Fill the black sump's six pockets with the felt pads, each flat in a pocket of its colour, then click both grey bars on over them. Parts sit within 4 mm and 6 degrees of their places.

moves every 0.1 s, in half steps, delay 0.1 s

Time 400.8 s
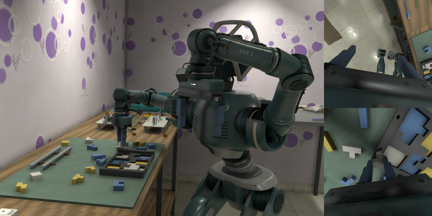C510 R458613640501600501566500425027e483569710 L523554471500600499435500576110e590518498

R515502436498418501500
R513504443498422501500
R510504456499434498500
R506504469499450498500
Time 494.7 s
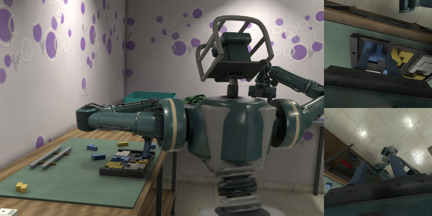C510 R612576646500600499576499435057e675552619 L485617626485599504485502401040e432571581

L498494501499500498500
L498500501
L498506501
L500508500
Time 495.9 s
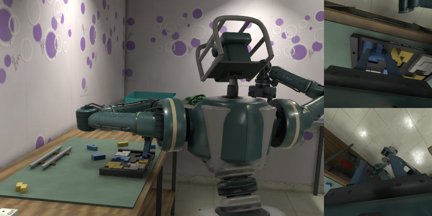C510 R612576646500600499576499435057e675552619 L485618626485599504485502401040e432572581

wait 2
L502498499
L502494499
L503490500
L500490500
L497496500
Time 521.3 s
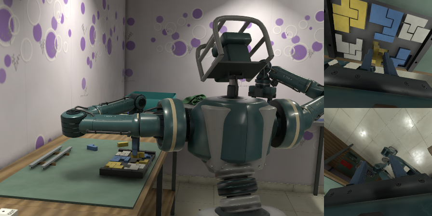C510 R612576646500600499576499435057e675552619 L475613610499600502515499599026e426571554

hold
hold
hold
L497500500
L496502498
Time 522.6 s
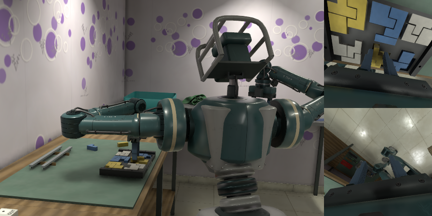C510 R612576646500600499576499435057e675552619 L475617609499600501515499599026e426572553

L500508500
L498508501
L498506501
L498506501
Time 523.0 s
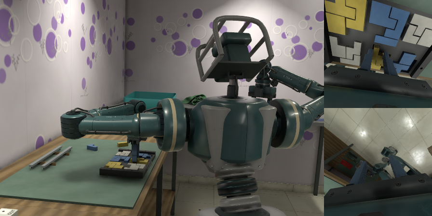C510 R612576646500600499576499435057e675552619 L474619609499600501515499599026e426572553

L500506500
hold
L500500500
hold
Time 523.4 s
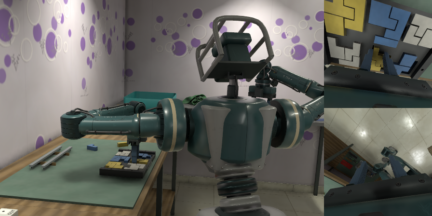C510 R612576646500600499576499435057e675552619 L474620609499600501515499599026e426572553

hold
L500500500500500500513
hold
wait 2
L500492500
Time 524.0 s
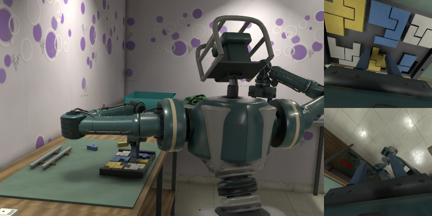C510 R612576646500600499576499435057e675552619 L474620609499600501515499599039e426572553

L500474500
L492468509500496500527
L473476524500484500500
L451486545500468500500
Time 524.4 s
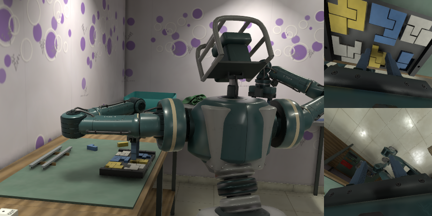C510 R612576646500600499576499435057e675552619 L473615611499600501512499599046e426571553

L430492567501456502500
L418494579501452502500e500500526
L412498582500450500500e503498536
L410500583500450500500
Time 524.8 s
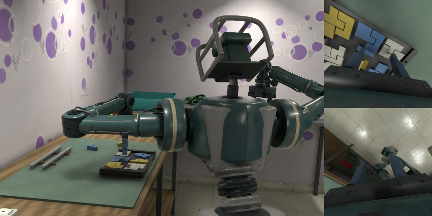C510 R612576646500600499576499435057e675552619 L457613625499600501480499598066e426571559

L410502583501450502500
L410502586501448502500
L410502586501448502500
L415504582503450503500
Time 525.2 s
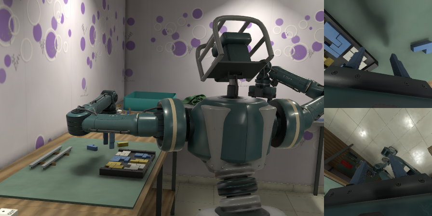C510 R612576646500600499576499435057e675552619 L438613643500600500444500583066e429573572

L421506574503450503500
L434510561501454502500
L451510547501462502500
L468508531503474503500
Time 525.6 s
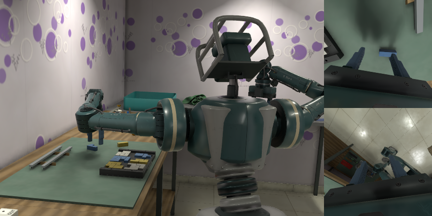C510 R612576646500600499576499435057e675552619 L423615657500600500419500558066e434573586

L486504514e506494513
L495502504501498502500e500492503
hold
L500500500
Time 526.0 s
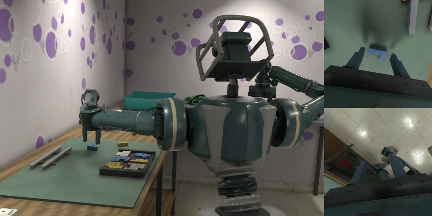C510 R612576646500600499576499435057e675552619 L420616660499600501414499551066e435572587

hold
L500508500
L501526502
L501534502
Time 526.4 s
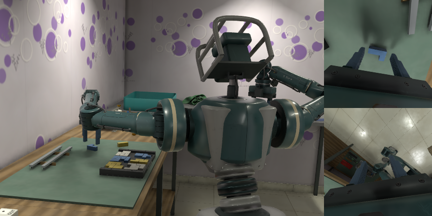C510 R612576646500600499576499435057e675552619 L420617660499600501414499552066e435573587

L501524502
L502512499499500498472
hold
L500500500
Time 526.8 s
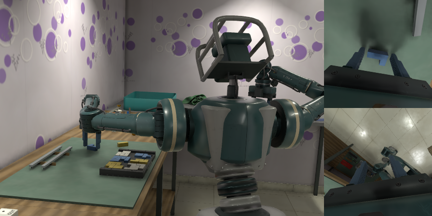C510 R612576646500600499576499435057e675552619 L420622660500600500414500552061e435574587

hold
hold
hold
L500488500
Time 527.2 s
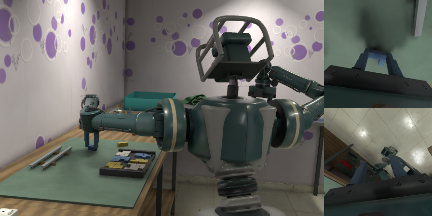C510 R612576646500600499576499435057e675552619 L420622660500600500414500552042e435574587

L500460500
L507448497501510502500
L522466492501530502497
L541486484500554500500
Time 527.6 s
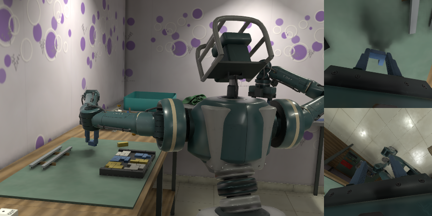C510 R612576646500600499576499435057e675552619 L421614660499600501418499557041e434572586

L561494477499574498500
L573494472499586498500e486496470
L577494471500588500500
L580496471500590500500
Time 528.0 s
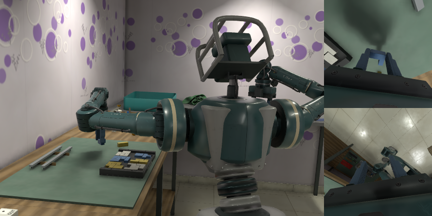C510 R612576646500600499576499435057e675552619 L435612655499600501461499592040e432572580

L579498470499590498500
L580496471499588498500
L580496471499588498500
L580498471499590498500
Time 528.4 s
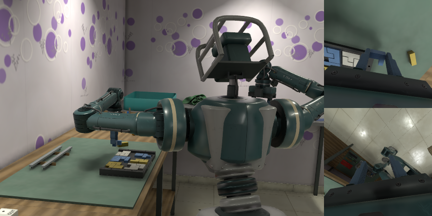C510 R612576646500600499576499435057e675552619 L452611649499600502527499596040e431573578

L578498473500588500500e502498506
L578498473500588500500e504492512
L580500471499590498500
L578502473499590498500
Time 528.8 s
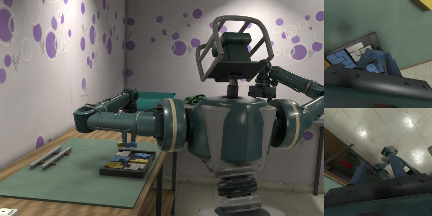C510 R612576646500600499576499435057e675552619 L469611642499600502582500558040e431572580

L571502476500588500500
L559502478500580500500
L546504484499566498500
L528508490499544498500
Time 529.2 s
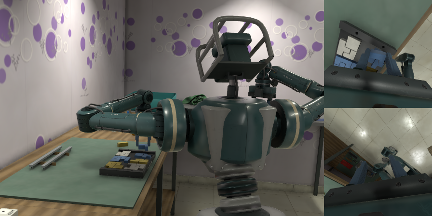C510 R612576646500600499576499435057e675552619 L484612637499600502600501498040e434573584

L512512496500520500500
L502512499
L500506500
hold
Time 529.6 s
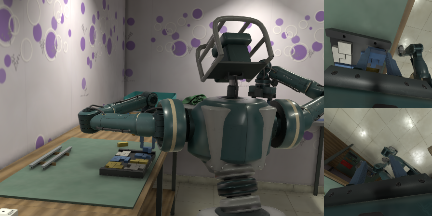C510 R612576646500600499576499435057e675552619 L486614636499600502599501484040e434574584

hold
hold
L502504499499498498500
L502506499
L500510500
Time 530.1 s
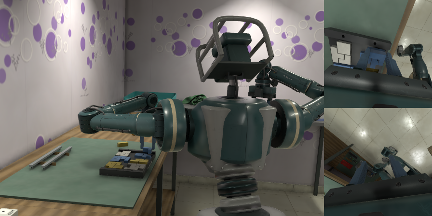C510 R612576646500600499576499435057e675552619 L486614636500600501599500485040e434575584

L499510498
L497510497
L497508497
L499508498
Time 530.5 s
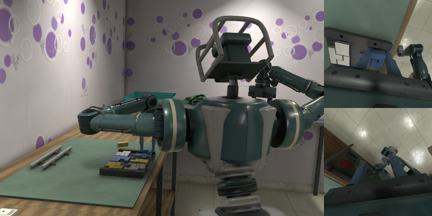C510 R612576646500600499576499435057e675552619 L486617636500600501599500485040e433575584

L499508498
L500510500
L500508500
L498508501
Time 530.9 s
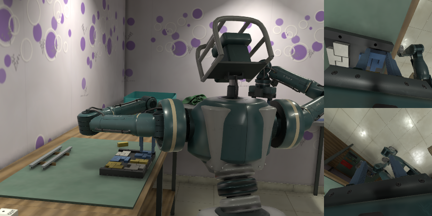C510 R612576646500600499576499435057e675552619 L486618636500600501599500485040e433576583

L497508503
L498506501
L500504500
hold
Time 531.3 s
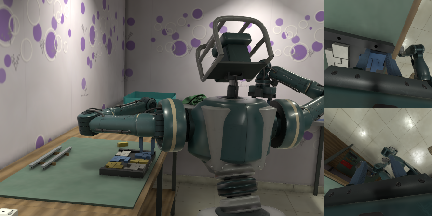C510 R612576646500600499576499435057e675552619 L486620636500600501599500485040e433577583

hold
L500500500500500500517
hold
hold
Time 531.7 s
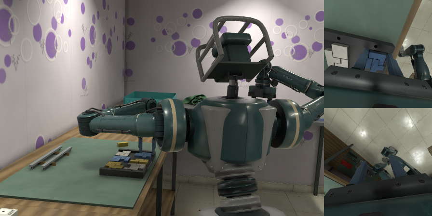C510 R612576646500600499576499435057e675552619 L486620636500600501599500485054e433577583

hold
hold
L500488500
L498472501500500500510
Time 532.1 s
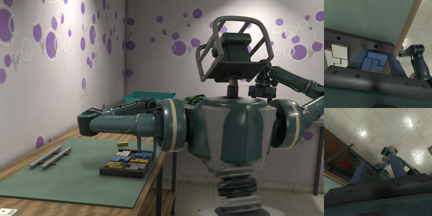C510 R612576646500600499576499435057e675552619 L486619636500600501599500485057e433576583

L491468515500494500500
L478478533500484500500
L461488557500476500500e507490515
L446494580501470502500e512488524
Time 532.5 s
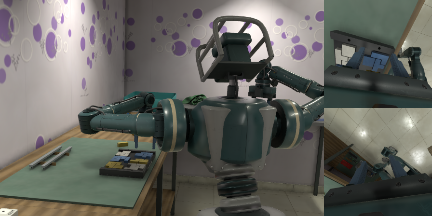C510 R612576646500600499576499435057e675552619 L481614643500600501600500496067e434574586

L438496592501466502500
L436500593500464500500
L436500593501464502500
L436502593501466502500
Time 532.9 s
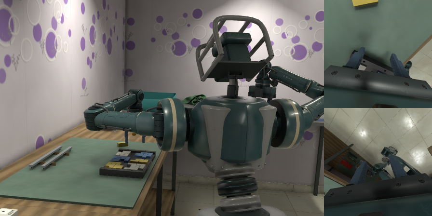C510 R612576646500600499576499435057e675552619 L467613663500600500598500522067e440573594

L440504587501466502500
L443508579501466502500
L456510564501470502500
L468512546501476502500
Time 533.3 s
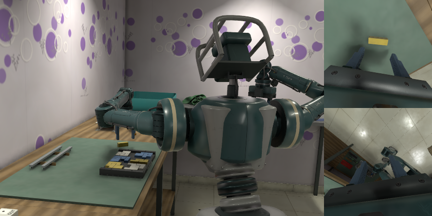C510 R612576646500600499576499435057e675552619 L456615679501600500589500545067e449572605

L481508528503484503500
L492504512
hold
hold
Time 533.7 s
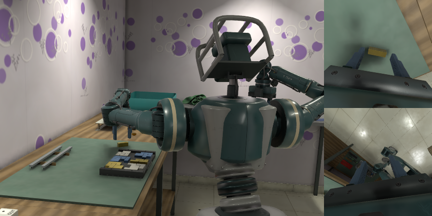C510 R612576646500600499576499435057e675552619 L454616683499600501586500551067e452572608

L500518500
L500534500500502497500
L499532498
L499516498500500500471
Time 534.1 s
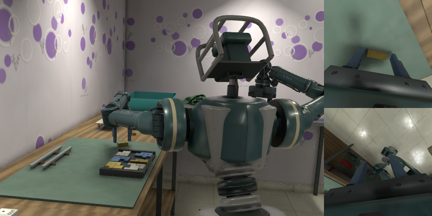C510 R612576646500600499576499435057e675552619 L453621683501600501586499550067e451574608

L502504499
L503502500500500500500
hold
hold
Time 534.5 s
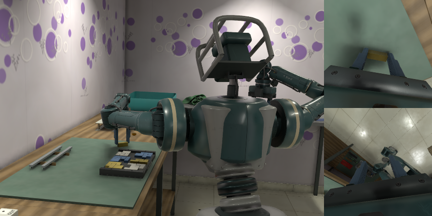C510 R612576646500600499576499435057e675552619 L454622683500600501586499551045e451575608

hold
L500496500
L500472500e500482503
L500448497500502500495e497470500
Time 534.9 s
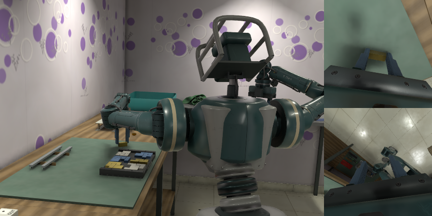C510 R612576646500600499576499435057e675552619 L454619683500600501586499550043e451573608

L510456477500508500500e479480481
L520480455500514500500
L532492425499522498500
L541490405499526498500
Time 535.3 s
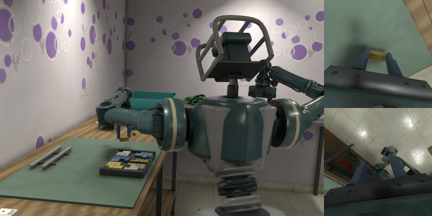C510 R612576646500600499576499435057e675552619 L458613673500600501591500541043e444572600

L545492394500528500500
L547496393499530498500
L549498391497530500500e464498436
L547496393497530500500e468496435
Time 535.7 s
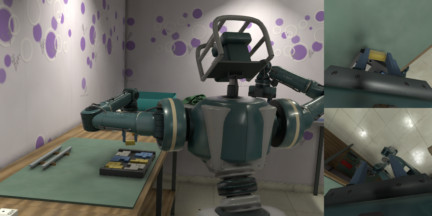C510 R612576646500600499576499435057e675552619 L468612650499600502598500521043e434573585

L547496393499530498500e474496439
L548498394499530498500
L545502402497530500500
L539502415497528500500
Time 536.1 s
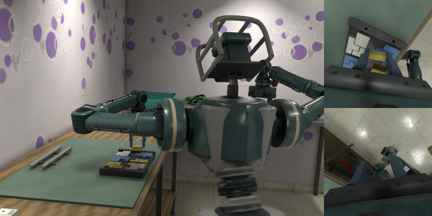C510 R612576646500600499576499435057e675552619 L477611628499600502600501498043e429572572

L530504432499524498500
L522504451499518498500
L511510476499510498500
L505514493
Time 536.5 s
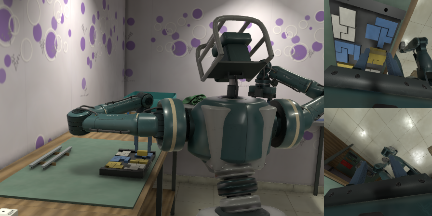C510 R612576646500600499576499435057e675552619 L482613617499600502599501484043e428572567

L500510500
hold
hold
hold
L500502503
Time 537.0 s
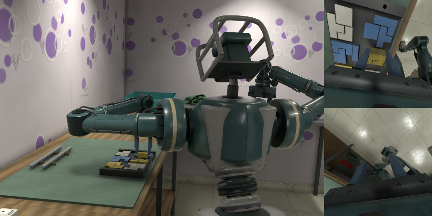C510 R612576646500600499576499435057e675552619 L482614617500600501599501484043e427573567

L500506503501498502500
L501508502
L500510500
L499510498
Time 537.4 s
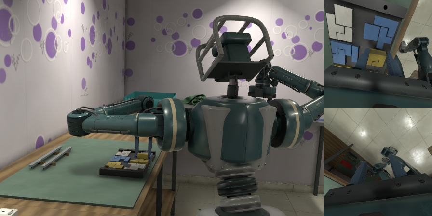C510 R612576646500600499576499435057e675552619 L482616617499600502599501485043e428573567

L499508496
L500508497
L500508500
L500508500
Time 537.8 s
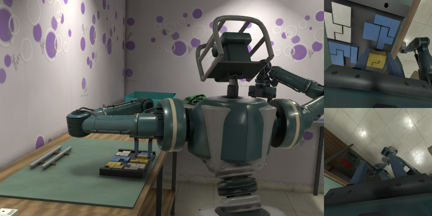C510 R612576646500600499576499435057e675552619 L482618617499600502599501485043e427574566

L500508500
L500508500
L501508502
L501508502
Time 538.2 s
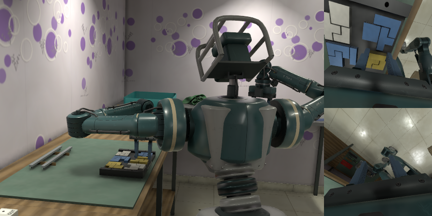C510 R612576646500600499576499435057e675552619 L482619617499600502599501485043e427574566

L500506500
hold
hold
L500500500500500500515
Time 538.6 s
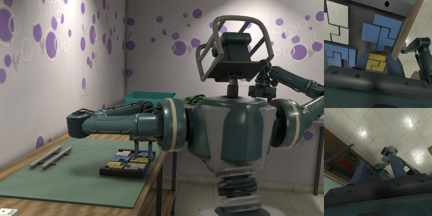C510 R612576646500600499576499435057e675552619 L482620617499600502599501485043e427575566

hold
hold
hold
hold
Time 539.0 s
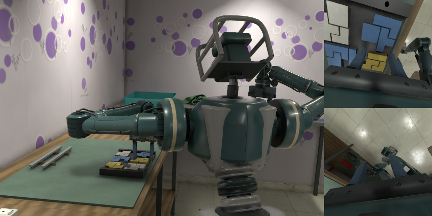C510 R612576646500600499576499435057e675552619 L482620617499600502599501485058e427575566

L500486500
L498470501500500500472
L479470496
L451480491
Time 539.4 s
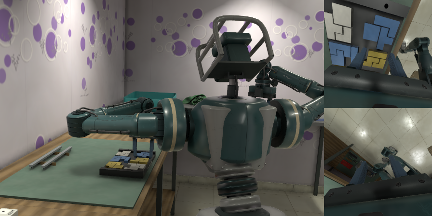C510 R612576646500600499576499435057e675552619 L480616617499600502599501485048e427573565

L417486483
L389486477
L375490473
L369494472
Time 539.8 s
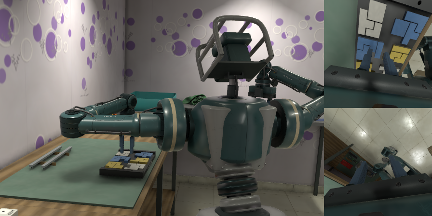C510 R612576646500600499576499435057e675552619 L458613612499600501599501485030e426569545

L369496472
L371498473
L371498473
L371500473e506496472
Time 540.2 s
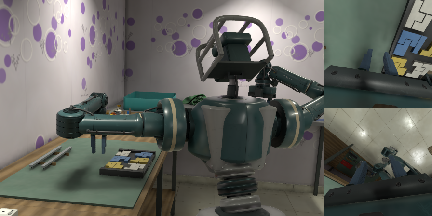C510 R612576646500600499576499435057e675552619 L430612606499600501599501485030e428566531

L371502473e503504485
L372502475
L380506476498498501500
L393510479
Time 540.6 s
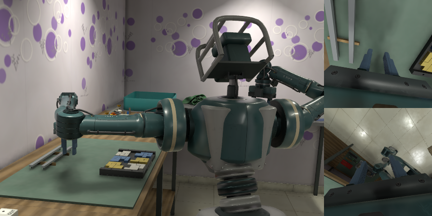C510 R612576646500600499576499435057e675552619 L402612600500600500599500486030e428566530

L415512484
L438510491
L465508495
hold
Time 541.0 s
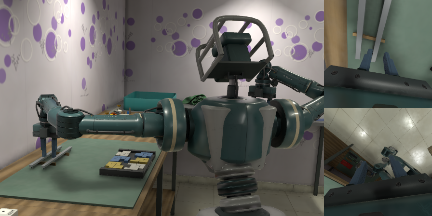C510 R612576646500600499576499435057e675552619 L388614597500600500599500486030e427567533

hold
hold
hold
hold
L504500530
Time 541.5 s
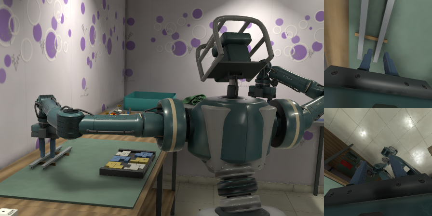C510 R612576646500600499576499435057e675552619 L388614597499600500599501486030e427567533

L508500561
L512504588
L515510598502500499500
L513516582
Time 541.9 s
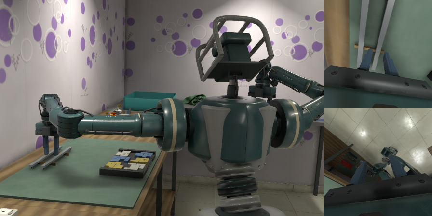C510 R612576646500600499576499435057e675552619 L390615611500600500599500486030e426570548

L508520555
L503522526
L501522507
L500518500
